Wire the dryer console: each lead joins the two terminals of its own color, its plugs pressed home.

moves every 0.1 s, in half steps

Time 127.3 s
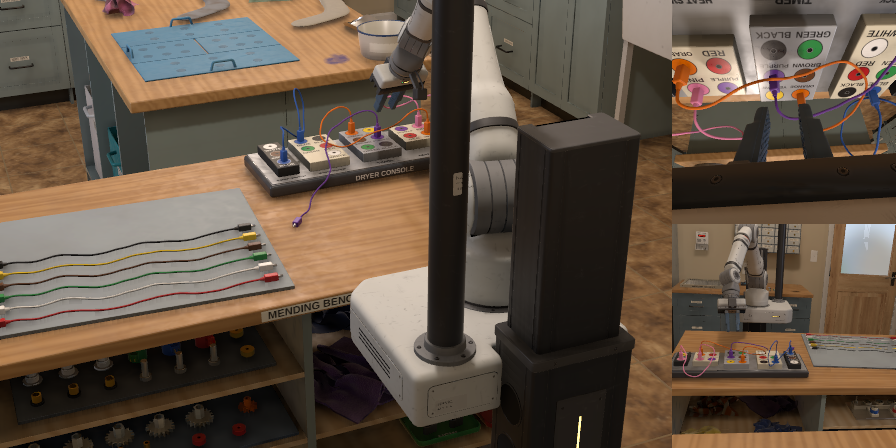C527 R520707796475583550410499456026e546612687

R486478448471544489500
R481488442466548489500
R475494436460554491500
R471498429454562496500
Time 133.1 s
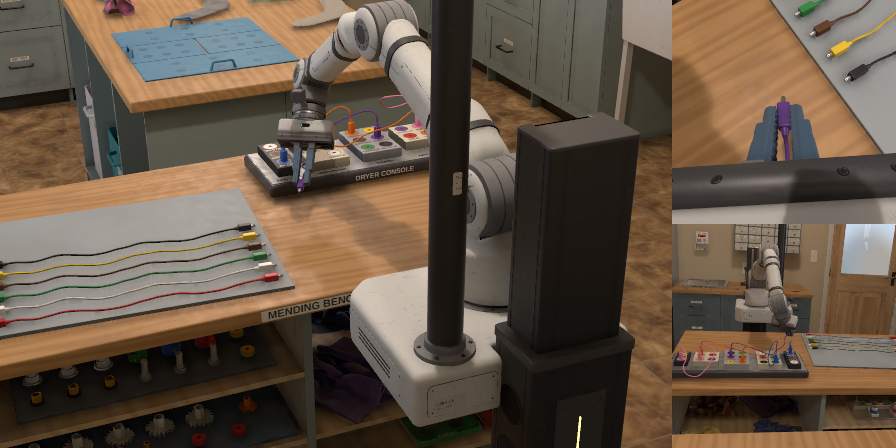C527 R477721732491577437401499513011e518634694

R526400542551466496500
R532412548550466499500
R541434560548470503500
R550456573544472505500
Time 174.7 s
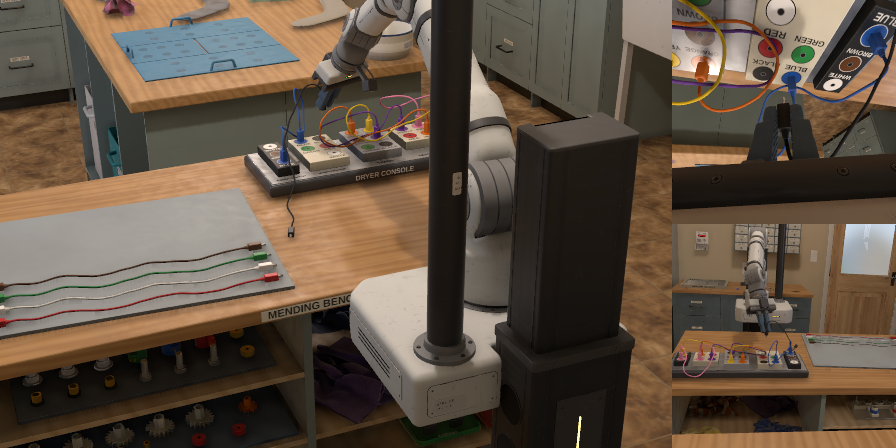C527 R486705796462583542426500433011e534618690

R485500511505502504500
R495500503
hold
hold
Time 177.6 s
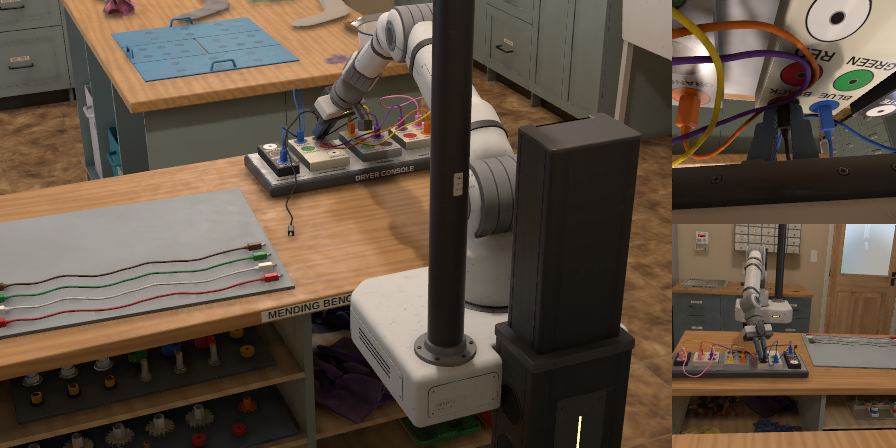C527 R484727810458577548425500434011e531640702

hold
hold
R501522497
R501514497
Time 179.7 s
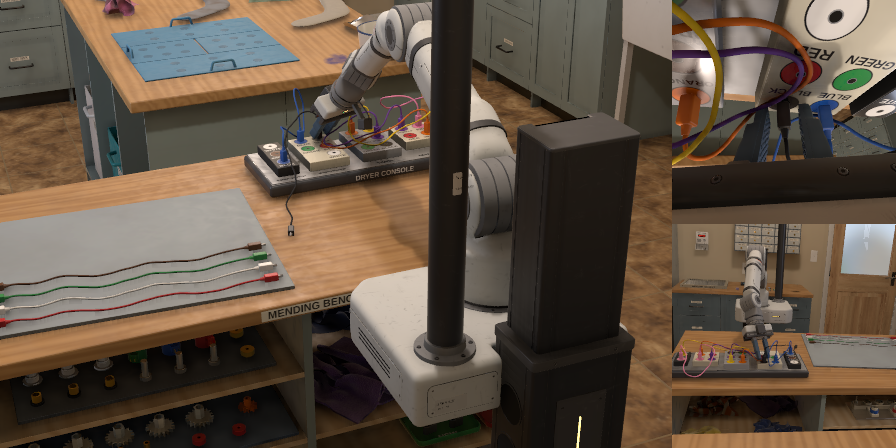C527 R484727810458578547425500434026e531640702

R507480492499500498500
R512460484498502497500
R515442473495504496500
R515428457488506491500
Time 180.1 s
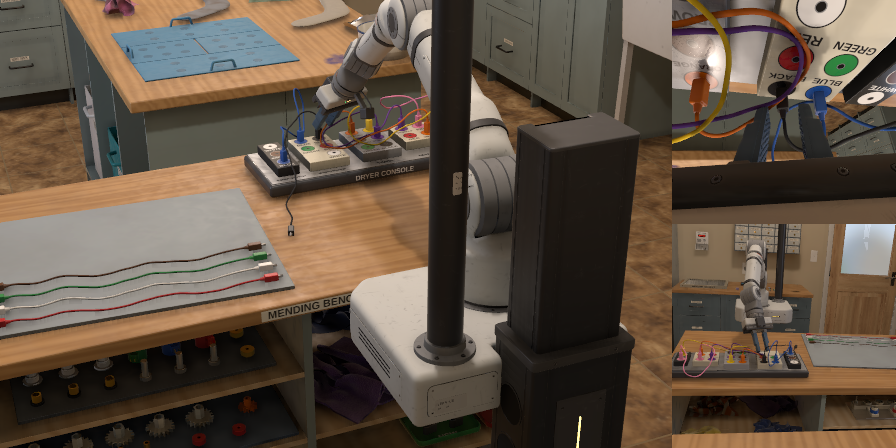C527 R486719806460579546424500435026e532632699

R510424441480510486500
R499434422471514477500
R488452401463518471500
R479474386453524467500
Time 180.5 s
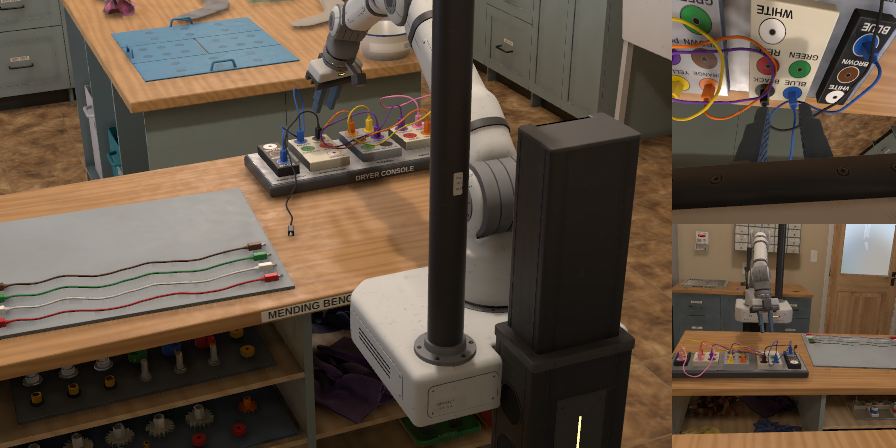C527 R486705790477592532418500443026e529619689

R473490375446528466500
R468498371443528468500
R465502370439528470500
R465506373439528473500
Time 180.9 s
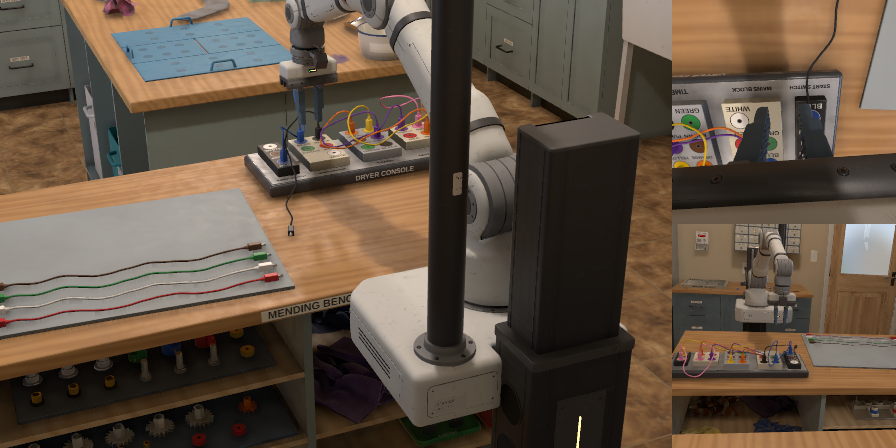C527 R480704762502600494408500461026e519621686

R466518384439526477500
R472536398439526482500
R478556416439526486500
R480576433441524490500
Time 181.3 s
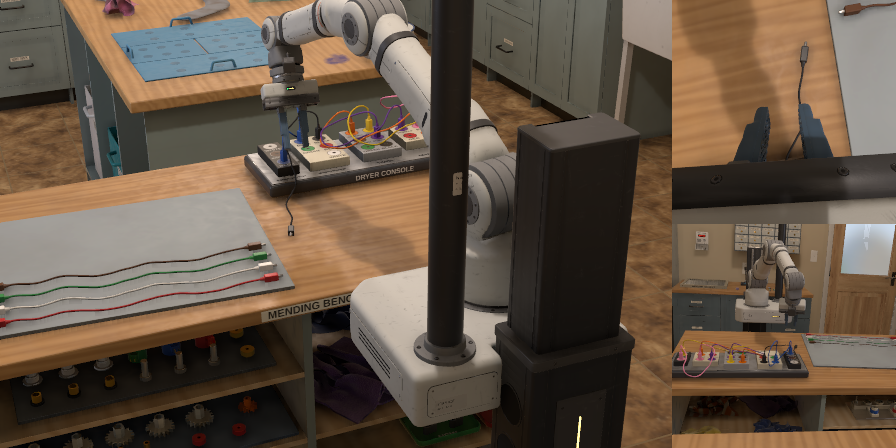C527 R473711741510586451402500480026e512635692

R485586446445522492500
R489582456451520495500
R492566466461516497500
R496544477474512499500
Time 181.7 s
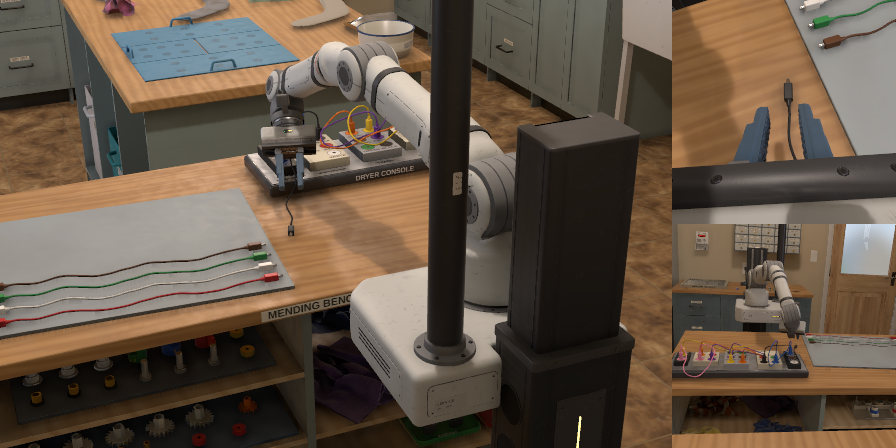C527 R471728731504563422400500495026e510659700

R498526488486508499500
R499510494
R499502498498500501500
hold
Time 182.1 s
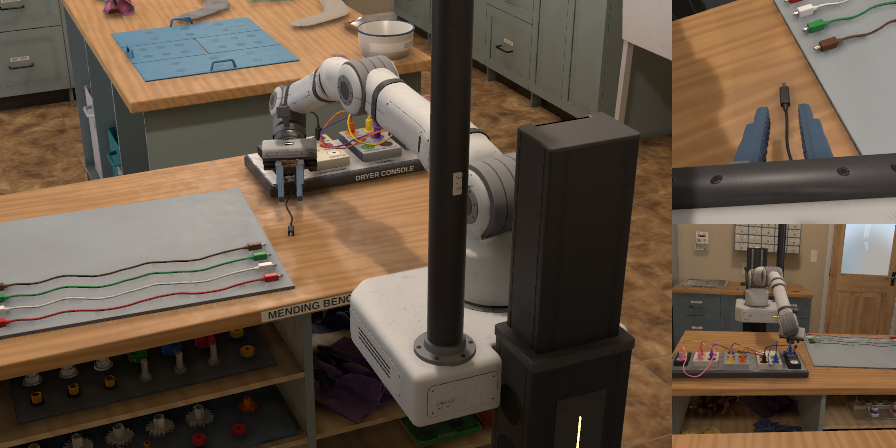C527 R470732729502557418400500498026e510664701

R502500499
hold
hold
R499506489
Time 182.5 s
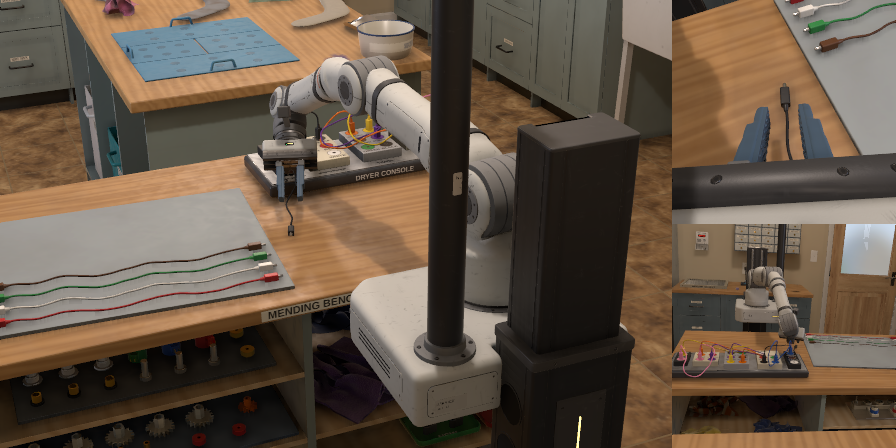C527 R471732729502557418400500498026e510664701

R501516477
R501528461
R502536451500502500500
R499536454
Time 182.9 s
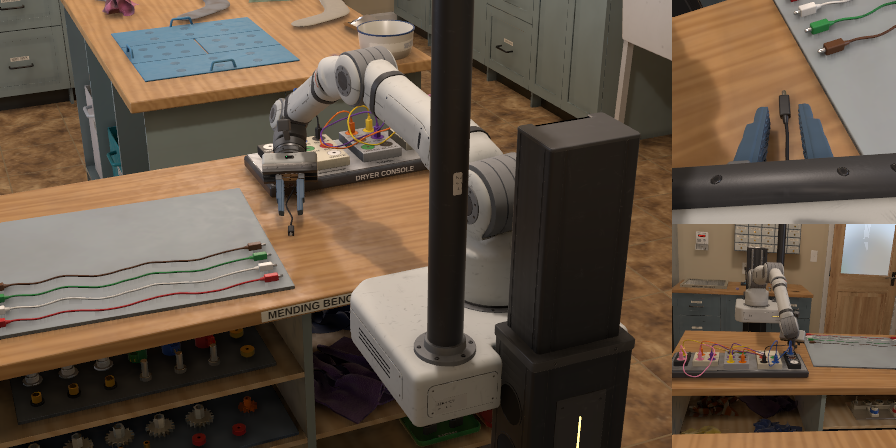C527 R471737721501557418400500498026e509658699

R501532465
R500524479
R500514488
R500506496
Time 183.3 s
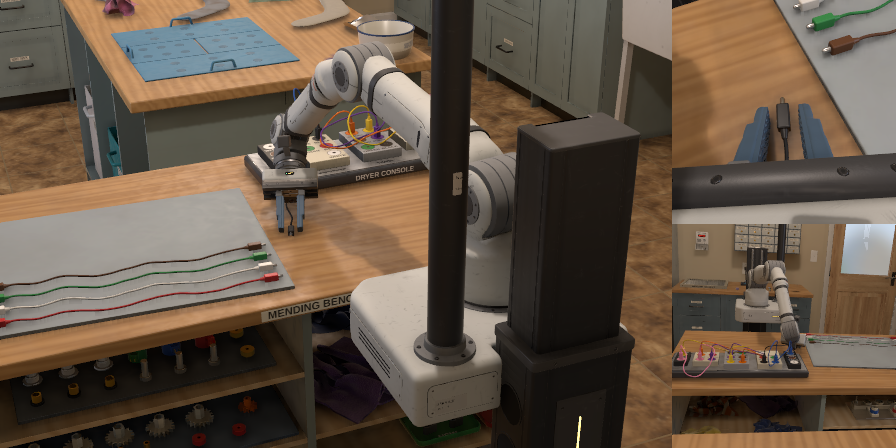C527 R471743716501557418400500499026e508656698

R501504497
hold
hold
R501504497500500500474
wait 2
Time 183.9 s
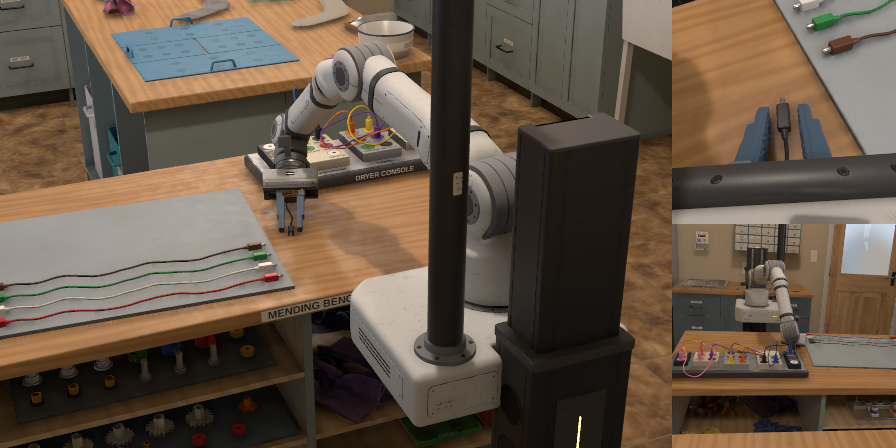C527 R471743716501557418400499499021e508656698

hold
hold
hold
R502498499
R500486500502500499500
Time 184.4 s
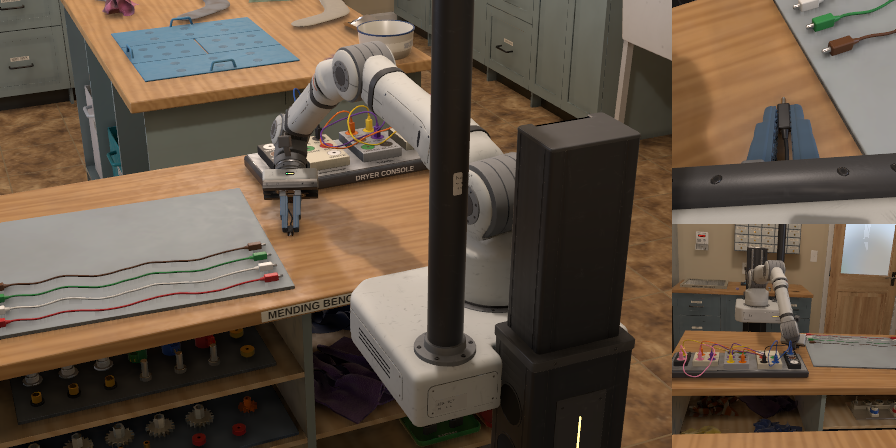C527 R471743716501557418400500499011e508656698

R503466505507496501500
R507442512517492502500
R512420521531486501500
R519402529545480502500
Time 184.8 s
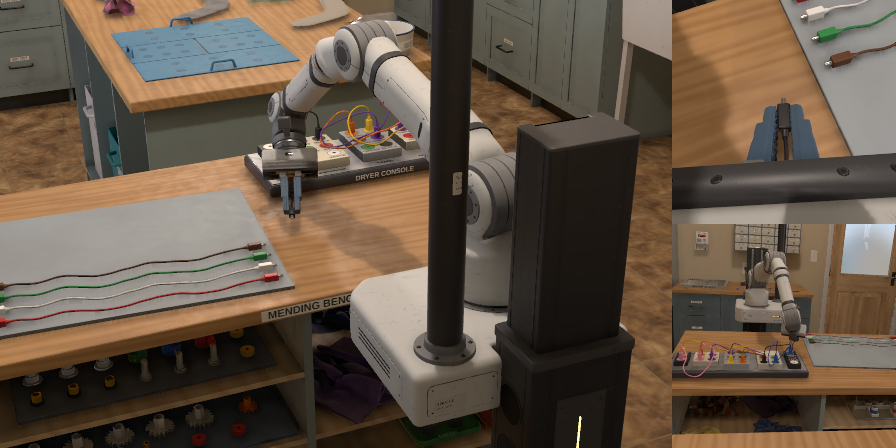C527 R472731719505567426400500493011e509642694

R524390535555474508500
R529386539562472511500
R537398548561472514500
R545418559557472516500
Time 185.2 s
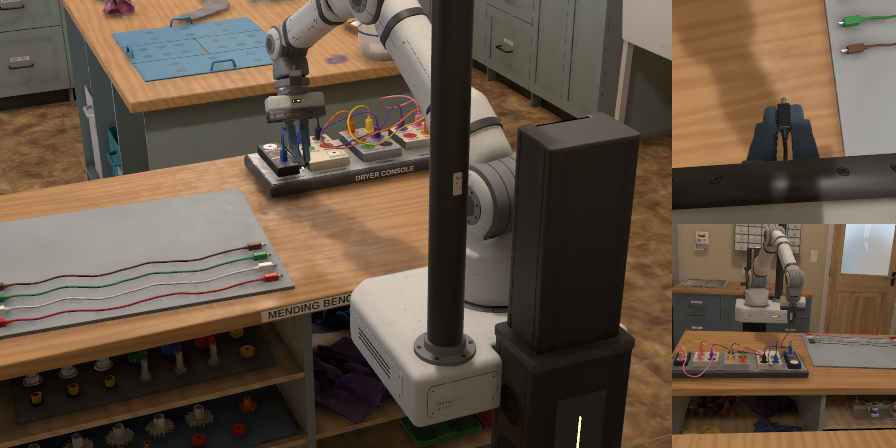C527 R478708727509593464404499473011e517613678

R556444574554474518500
R566466587550476520500
R573484596546478520500
R577494603544478521500
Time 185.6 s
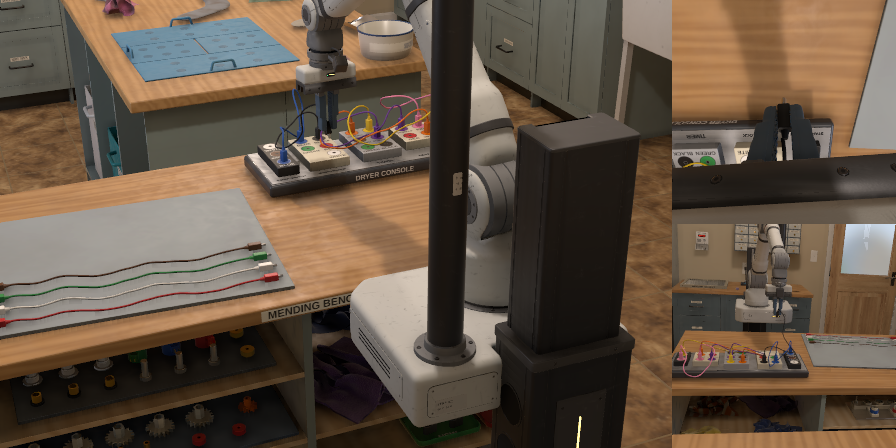C527 R492699746498600502411499455011e530600669

R580498604543478524500
R579500602543480526500
R577506599538482527500
R573514596533482525500
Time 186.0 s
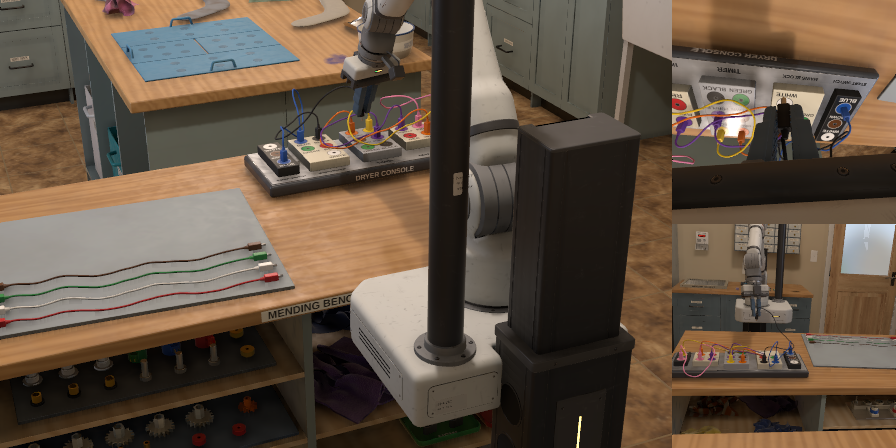C527 R509699768478593530419500441011e542599672

R566524587525486520500
R555528572521490516500
R537524553516492512500
R523518533509496508500
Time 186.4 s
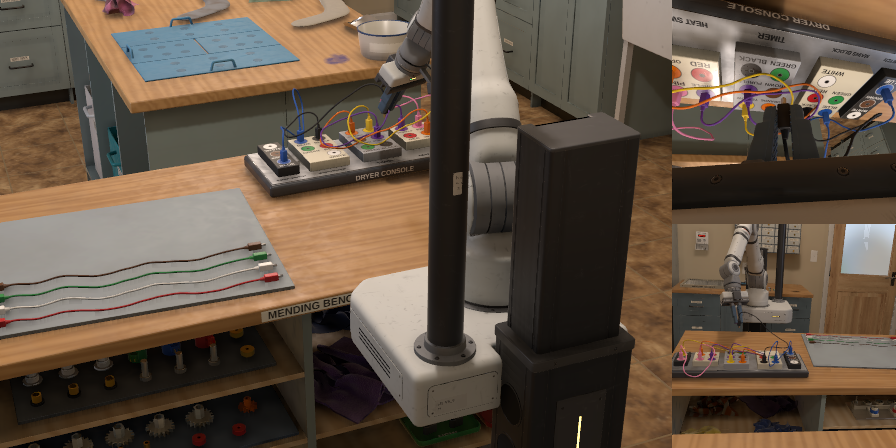C527 R521704783464583542425500434011e550605681

R512510516505498504500
R506504506
hold
hold
hold
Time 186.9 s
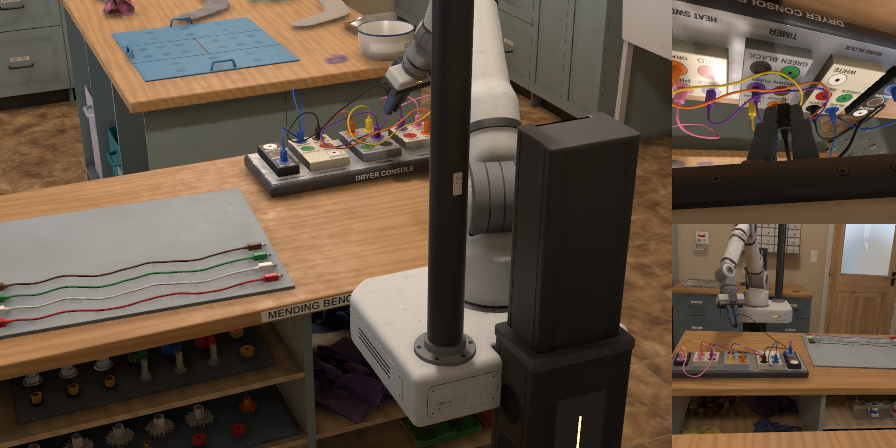C527 R523705786462582543425500434011e551607683

hold
hold
R497500499
hold
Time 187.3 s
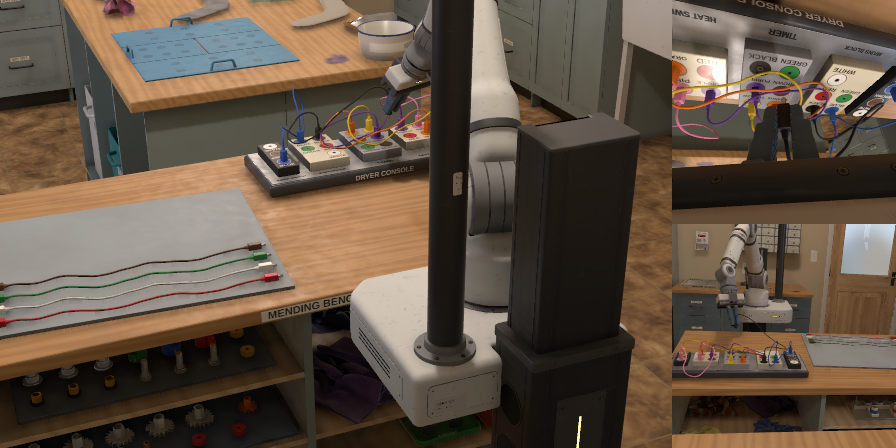C527 R523705786462582543425500434011e551607683

hold
hold
R501508506
R501520518
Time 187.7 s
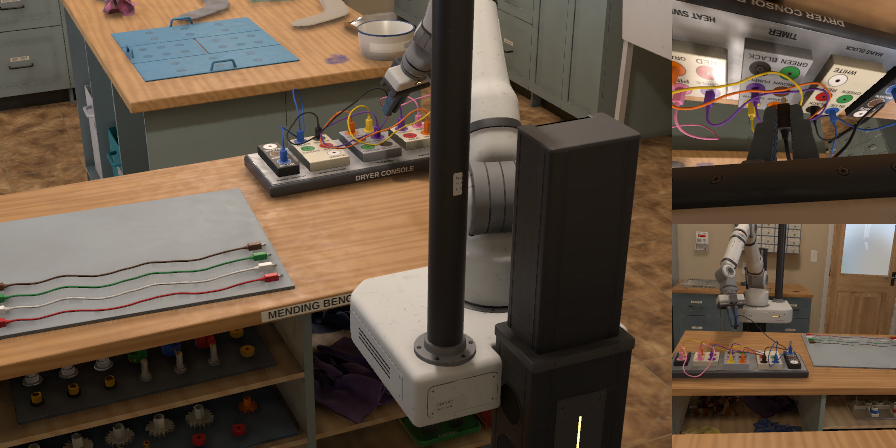C527 R523707787462582543425500434011e551607683

R502534531
R500544541
R500548541
R502548536
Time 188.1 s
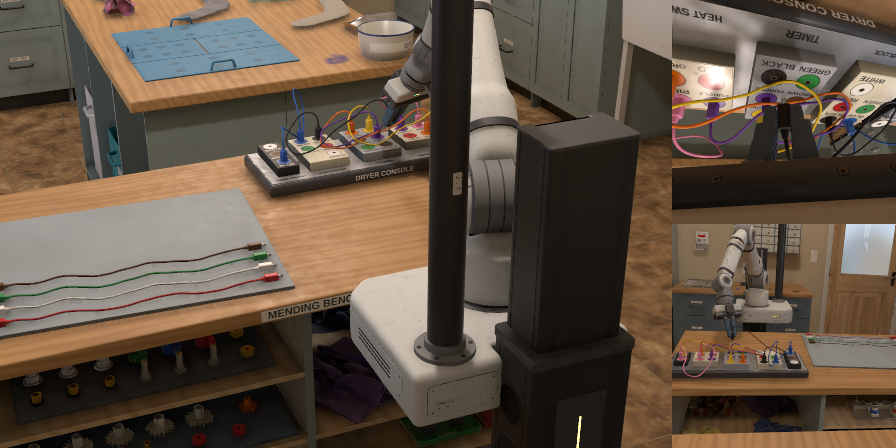C527 R523716795462582543425500434011e551616691

R501542522
R500538509
R501528502
R500518500
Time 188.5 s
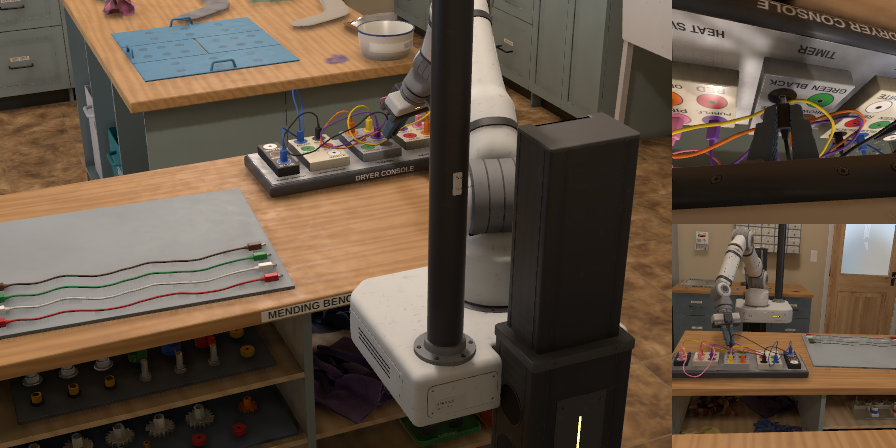C527 R523724797462582543425500434011e551622696

R500508500
hold
R498498504
R493498508
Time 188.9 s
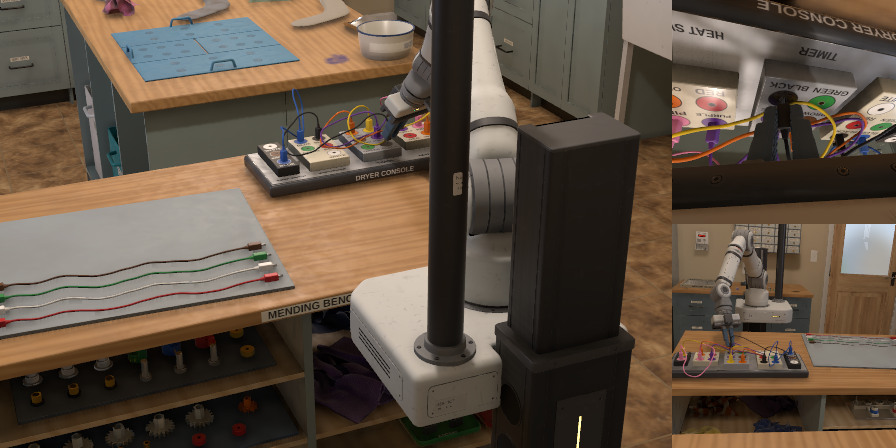C527 R523724798462582543425500434011e551623696

R491500512
R493500511
R494500513
R494498510
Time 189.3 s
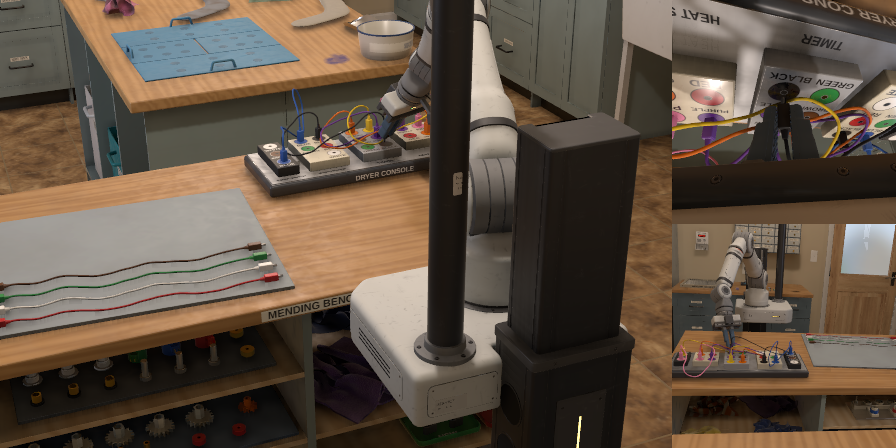C527 R521725801462582543425500434011e550625698

R498500501
R505498493
R508498491
R506498490
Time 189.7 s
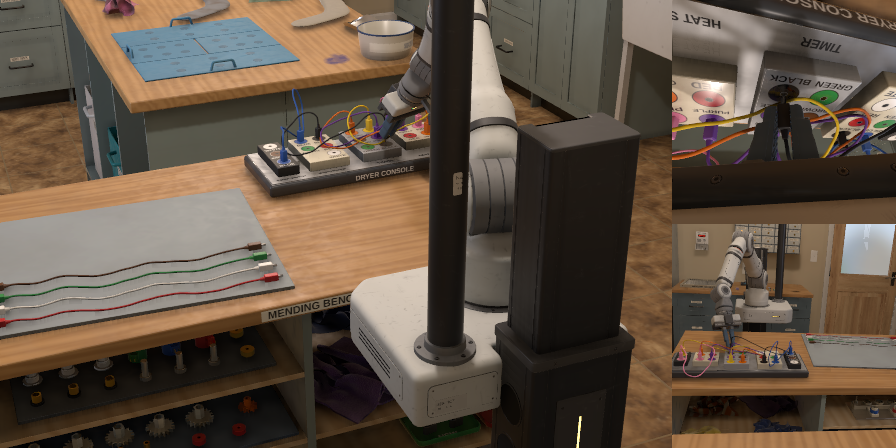C527 R522725799462582543425500434011e550625697

R503500494
hold
R500506500
R500512500
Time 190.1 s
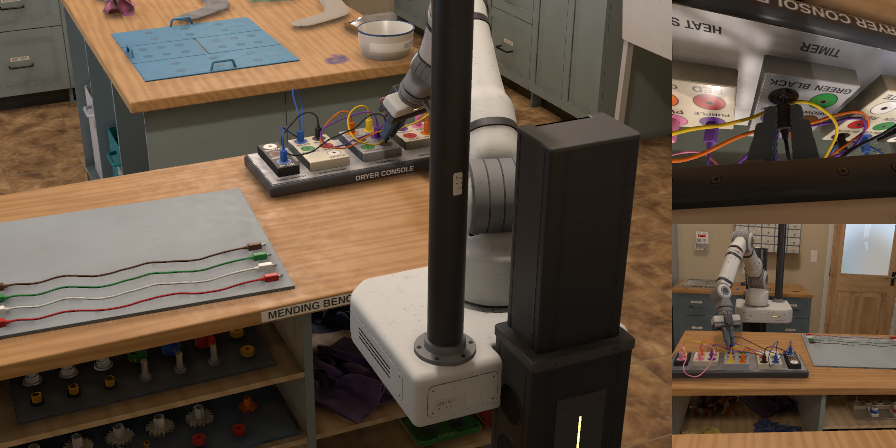C527 R522725799462582543425500434011e550624697

R499516498
R499520498
R499528498
R501534497
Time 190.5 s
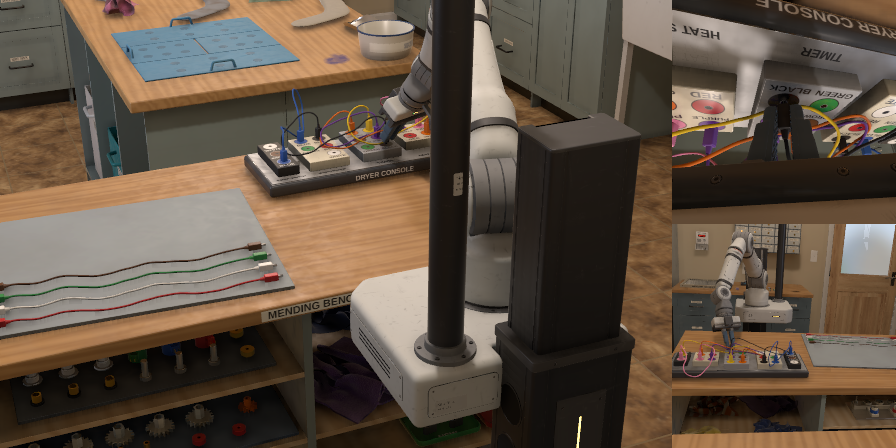C527 R522727799461581544425501434011e550625698

R500542500
R500544500
hold
hold
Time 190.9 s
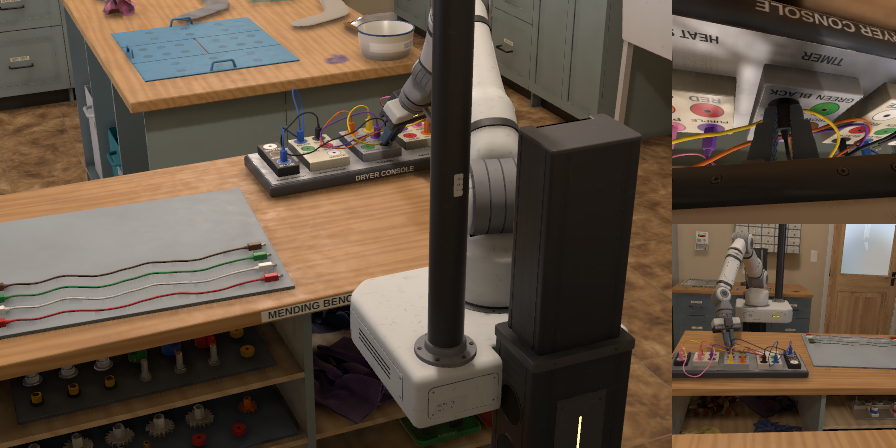C527 R522728799461580545425501434011e550626699

R502532499
R502520499
R502510499
R502502499
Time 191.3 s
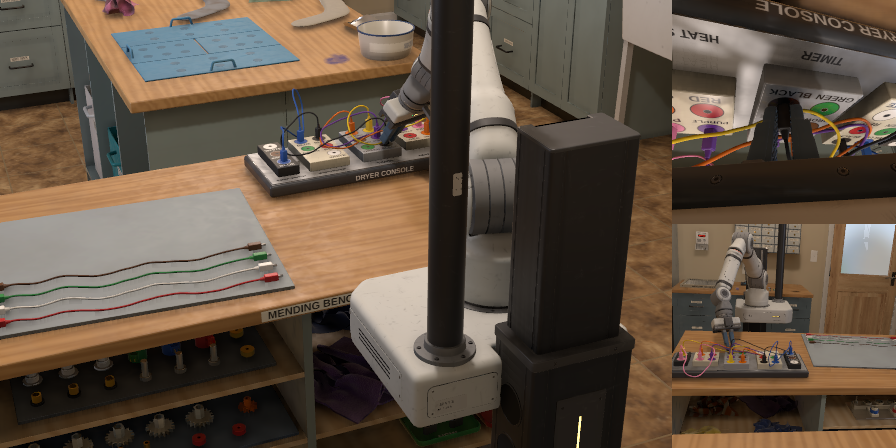C527 R522728799462581544425500434011e550626698

R502500499
hold
hold
R502500499498500501515
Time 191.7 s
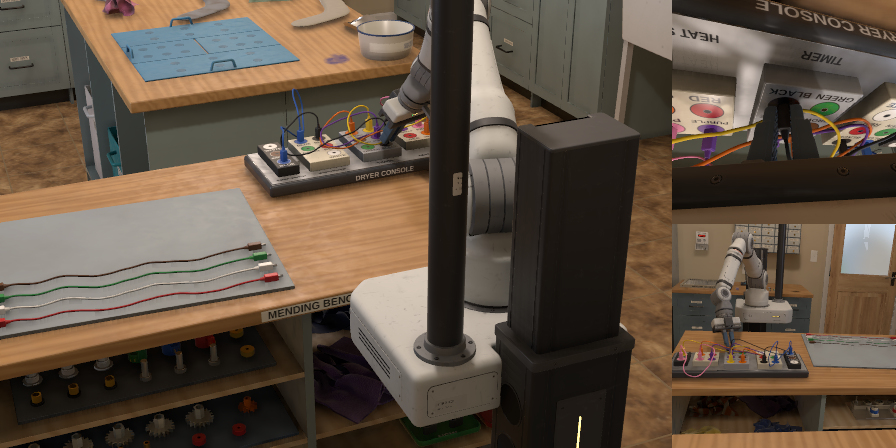C527 R522728799462582543425500434011e550626698

hold
hold
R499500498499500498500
R499496498
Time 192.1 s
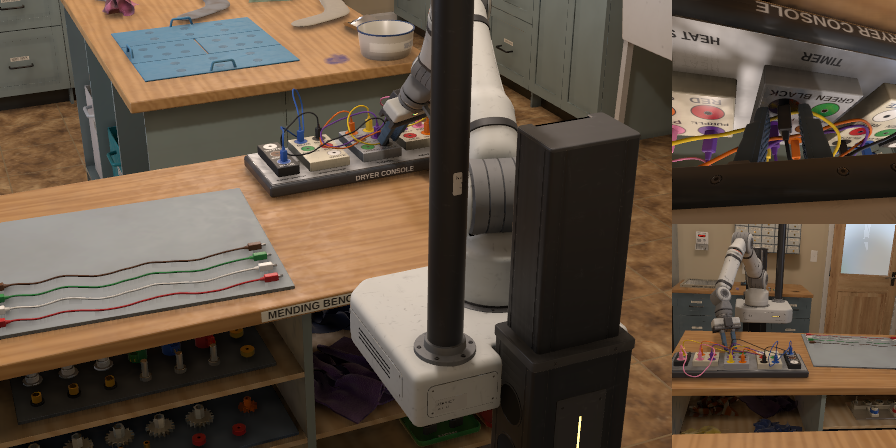C527 R522728799462582543425500434026e550626698

R502488496502500499500
R507474492
R509456483500498500500
R508440474496496498500
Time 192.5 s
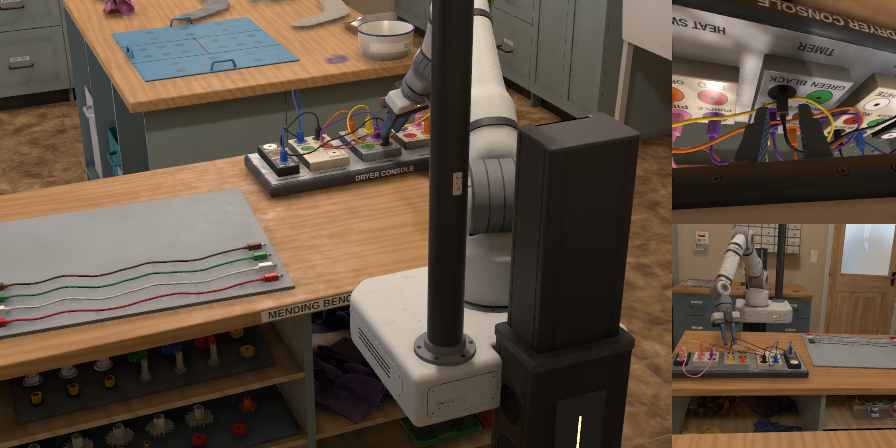C527 R524720796462582543426500433026e551621695

R505426465492494493500
R495424450489488488500
R477434435484484484500
R455456422479480480500
